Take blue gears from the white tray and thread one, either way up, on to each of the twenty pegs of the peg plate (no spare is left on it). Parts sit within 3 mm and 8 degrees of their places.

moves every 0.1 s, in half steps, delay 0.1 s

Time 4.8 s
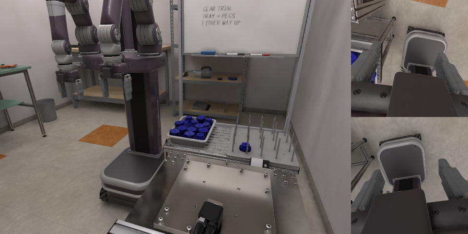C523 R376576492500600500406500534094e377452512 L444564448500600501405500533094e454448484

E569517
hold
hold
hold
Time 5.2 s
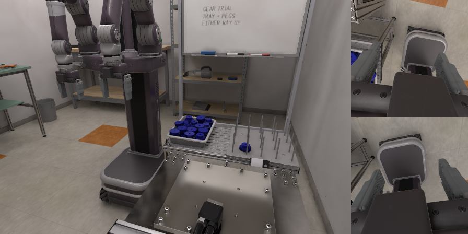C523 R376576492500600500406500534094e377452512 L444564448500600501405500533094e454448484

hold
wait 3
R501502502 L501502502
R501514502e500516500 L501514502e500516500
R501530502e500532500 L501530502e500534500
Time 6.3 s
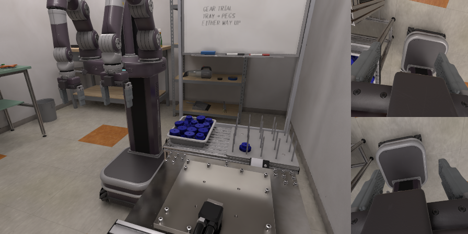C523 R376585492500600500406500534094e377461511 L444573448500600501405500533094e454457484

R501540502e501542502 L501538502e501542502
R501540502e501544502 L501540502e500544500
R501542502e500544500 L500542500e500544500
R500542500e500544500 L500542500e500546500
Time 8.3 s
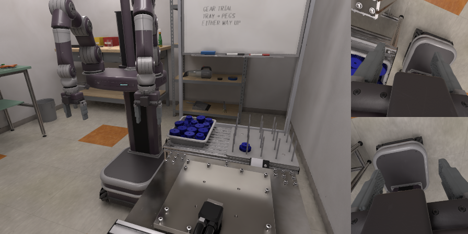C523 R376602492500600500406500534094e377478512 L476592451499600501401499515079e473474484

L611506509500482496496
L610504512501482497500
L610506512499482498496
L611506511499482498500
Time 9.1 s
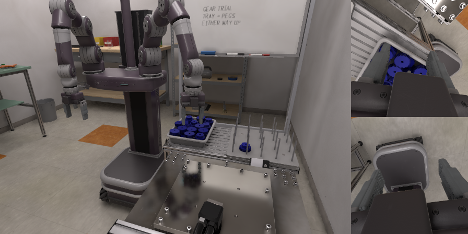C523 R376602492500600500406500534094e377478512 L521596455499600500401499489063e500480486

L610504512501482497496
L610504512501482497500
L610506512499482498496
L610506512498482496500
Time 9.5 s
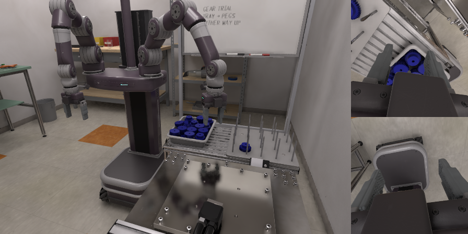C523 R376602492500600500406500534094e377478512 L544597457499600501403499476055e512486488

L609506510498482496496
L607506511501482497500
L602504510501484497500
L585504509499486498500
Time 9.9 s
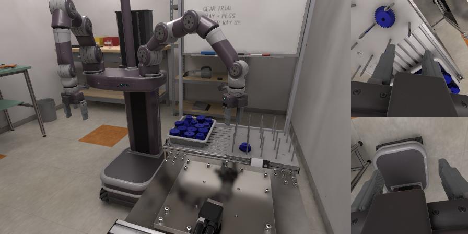C523 R376602492500600500406500534094e377478512 L566599459499600500407499464047e524496491

L561502506499490498500
L534500503499494498500
L512498502498498496497
L501498502499500498497
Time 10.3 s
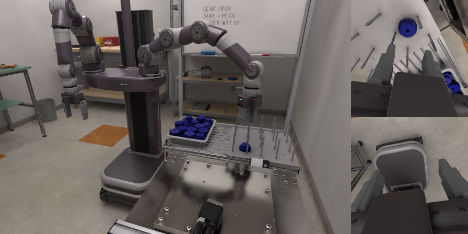C523 R376602492500600500406500534094e377478512 L579600460499600500410499457047e531505492

hold
hold
hold
hold
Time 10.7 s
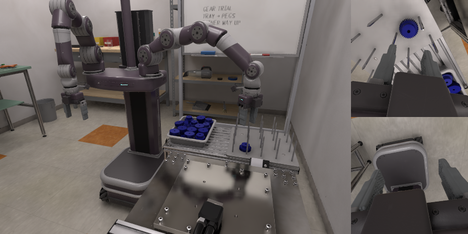C523 R376602492500600500406500534094e377478512 L580600460500600500410500457044e531505492

hold
L498496501
L498494501
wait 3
L503526501
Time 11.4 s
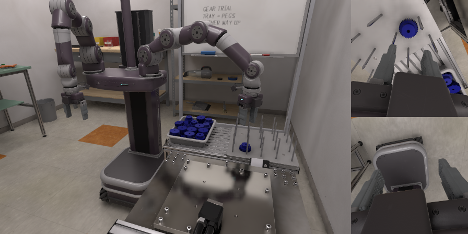C523 R376602492500600500406500534094e377478512 L580600460500600500410500457044e530505492

L505554502
L503578503
L503586501499500498500
L499586503
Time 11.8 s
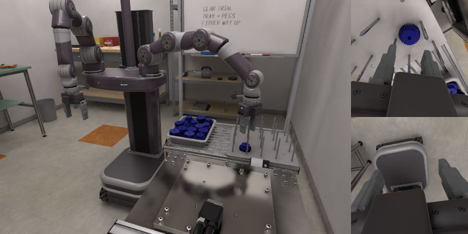C523 R376602492500600500406500534094e377478512 L580612460499600500410499457044e532512491

L499576503
L498560501
L498542501
L498522501
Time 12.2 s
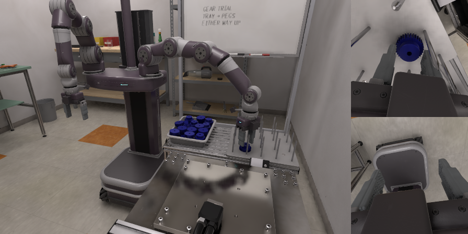C523 R376602492500600500406500534094e377478512 L580627460500600500410500457044e534525490

hold
hold
L499498503500500500481
hold
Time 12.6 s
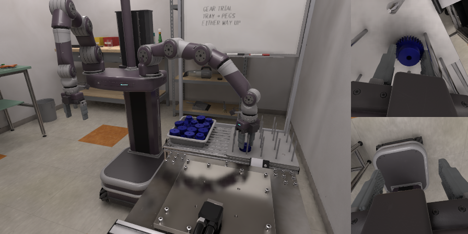C523 R376602492500600500406500534094e377478512 L580629460500600500410500457044e534528490

hold
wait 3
L498476501
L498450501
L500420500
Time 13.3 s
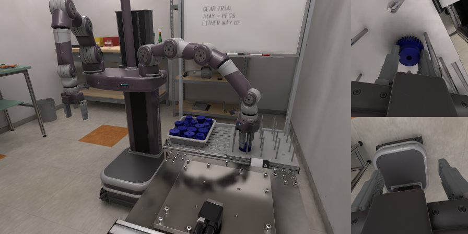C523 R376602492500600500406500534094e377478512 L580627460500600500410500457035e534527490

L499406503
L499400503
L496406502501498502500
L490428498500492500500
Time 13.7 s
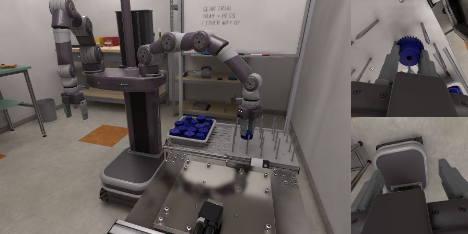C523 R376602492500600500406500534094e377478512 L580610460501600500410500457035e532512491

L481456495500484500500
L469480494501474502500
L459494491501468502500
L456500489498464501500
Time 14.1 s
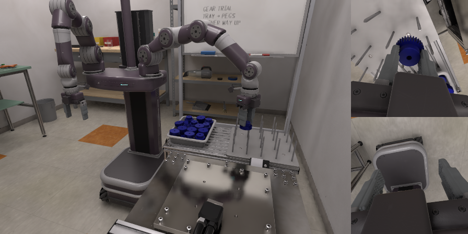C523 R376602492500600500406500534094e377478512 L577600459500600500415500448035e529503491

L454500489498464501500
L457498490500466500500
L461498491500470500500
L476498495500480500500
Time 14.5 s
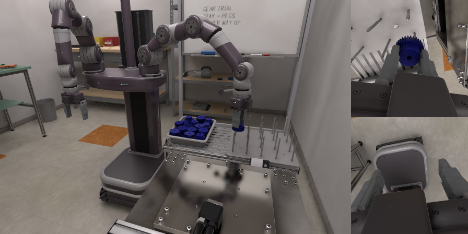C523 R376602492500600500406500534094e377478512 L568601456501600500431500428035e524499489

hold
hold
hold
hold
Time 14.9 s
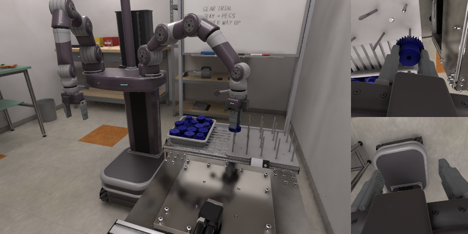C523 R376602492500600500406500534094e377478512 L565601456501600500438501422035e523498489

hold
L498510501
L500522500
L501528502
L499528503498500501500
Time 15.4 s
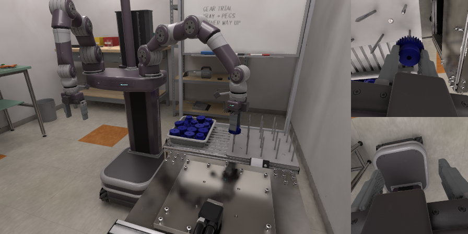C523 R376602492500600500406500534094e377478512 L565604455500600500437501422035e524500488

L498540501
L498558501
L498578501
L499586503
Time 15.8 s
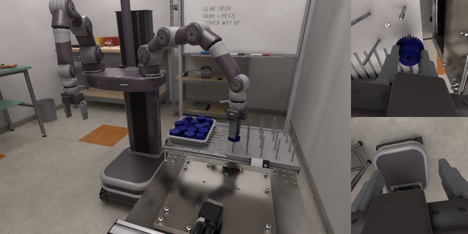C523 R376602492500600500406500534094e377478512 L565614455500600500437500422035e526506487

L499572503
L499548503499500498510
L500522500499500498508
L500506500
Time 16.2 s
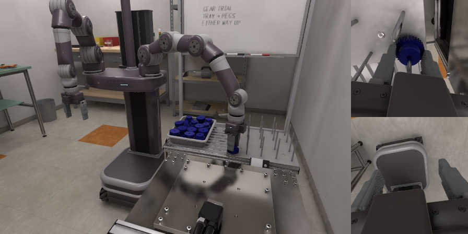C523 R376602492500600500406500534094e377478512 L565628456500600500437500422045e528518485

hold
hold
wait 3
L499472503
L499444503
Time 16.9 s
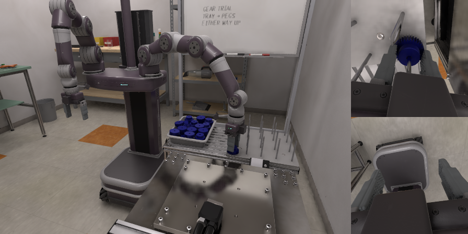C523 R376602492500600500406500534094e377478512 L565628455500600500437500422043e528519485

L497416503
L491404508501500502503
L474412524
L453432547
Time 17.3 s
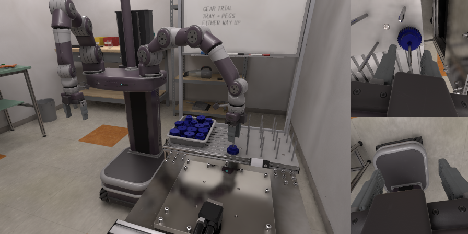C523 R376602492500600500406500534094e377478512 L564614456500600500437500422046e526507487

L434460563
L422482573500502500505
L419494574
L420496576
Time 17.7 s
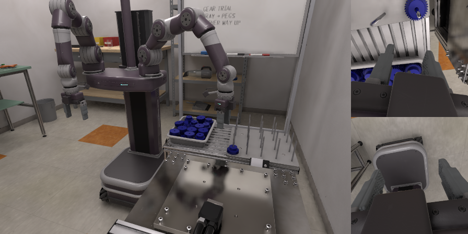C523 R376602492500600500406500534094e377478512 L552605467501600499437500422051e519491493

Re501500502 L420496576e478460525
L420498576501500502505
L420498576
L420498576503500501503
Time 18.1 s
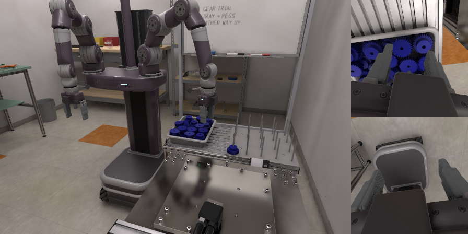C523 R376602492500600500406500534094e377478512 L536604482501600499437500423056e514482499

L420496576
L420496576501500502503
L421496573
L423498570501502502500
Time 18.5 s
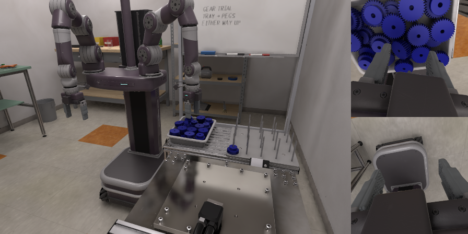C523 R376602492500600500406500534094e377478512 L519603497501600500437500423062e509477505

L438498557
L455498543
L475498524
L491498508
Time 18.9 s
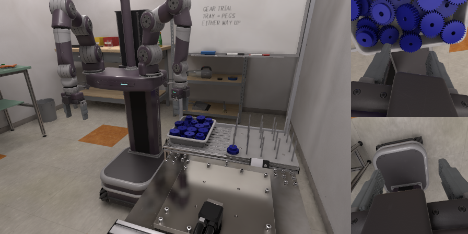C523 R376602492500600500406500534094e377478512 L507603509500600499436500423062e506476509

hold
hold
hold
hold
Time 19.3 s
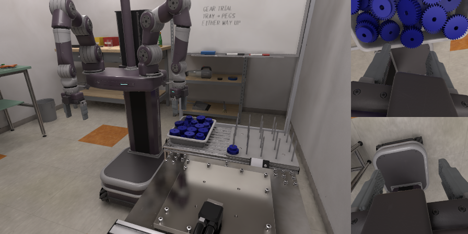C523 R376602492500600500406500534094e377478512 L505603510500600500436500423062e506476510

L501500502
hold
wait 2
L497518499
L495540498
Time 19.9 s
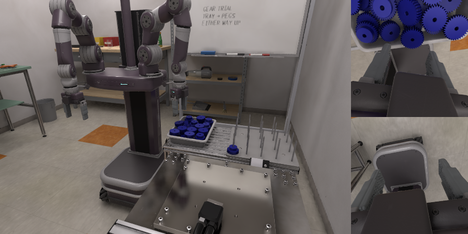C523 R376602492500600500406500534094e377478512 L506603510500600500436500423062e507476510

L494552496
L494550496e534556468
L495542498
L498536501
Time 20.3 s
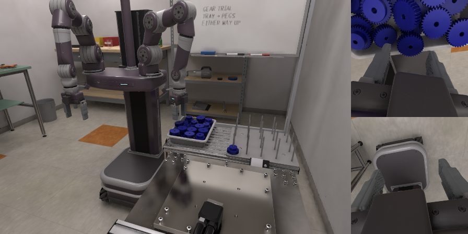C523 R376602492500600500406500534094e377478512 L505613509500600500436500423062e513486504

L500530500
L498526501
L498516501
hold
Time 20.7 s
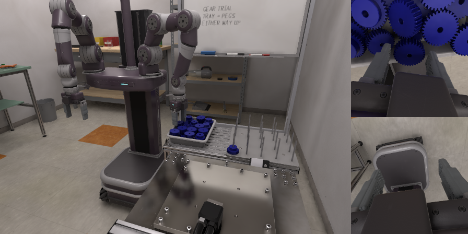C523 R376602492500600500406500534094e377478512 L505620509500600500436500423062e517494501

L499498503
L499498503500500500481
hold
hold
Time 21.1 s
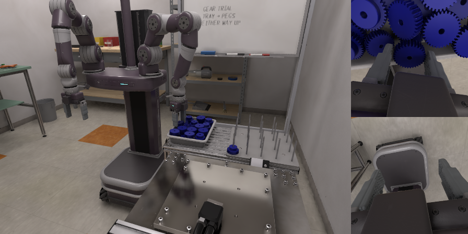C523 R376602492500600500406500534094e377478512 L505621509500600500436500423051e517495501

hold
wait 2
L498476501
L500452500
L512430493499498498500
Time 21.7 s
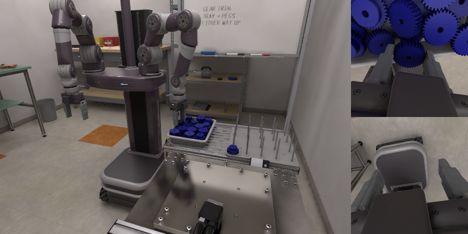C523 R376602492500600500406500534094e377478512 L505618509500600500436500423051e516494501

L529424486500496500500
L556444469500496500500
L581474454500494500500
L593490447500494500500
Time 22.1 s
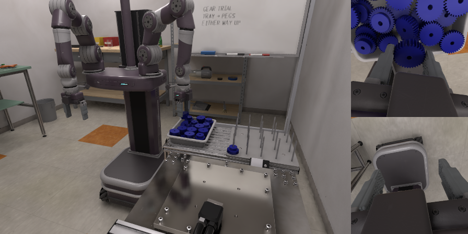C523 R376602492500600500406500534094e377478512 L513606505500600500438500422051e510479506

L595488448500494500500
L595484448499492498500
L593484449499492498500
L592484450499494498500
